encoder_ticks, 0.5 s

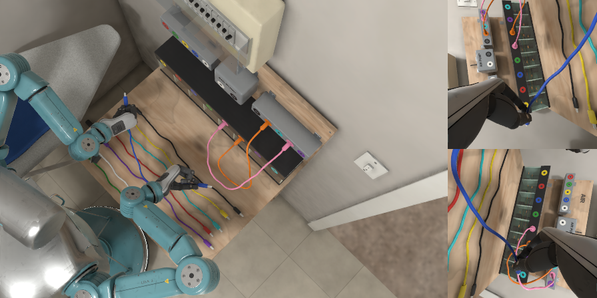R joints 127 39 -108 138 43 -98 48, 510 -200 139, 43 -66 -61, 84 54 0, 0, tips 15 39 126, 16 55 126, 6 43 70. L joints 138 22 -112 129 53 -92 58, 525 123 168, 48 63 -62, -82 57 -6, 0, tips 14 -38 125, 16 -55 126, 7 -44 68. Torso joints 192. Base. Camera 419 -418 1486, 17 17 -97, 71 -71 0
3489,2487,815,3620,2537,933,2595,0,15,39,126,16,55,126,6,43,70,3614,2293,769,3510,2646,1004,2703,0,14,-38,125,16,-55,126,7,-44,68,192,0,0,2048

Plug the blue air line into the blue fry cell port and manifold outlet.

3489,2378,890,3559,2559,1080,2473,0,16,61,119,20,35,119,6,44,67,3675,2426,841,3484,2673,1260,2424,0,15,-45,123,17,-46,123,7,-44,69,192,0,0,2048
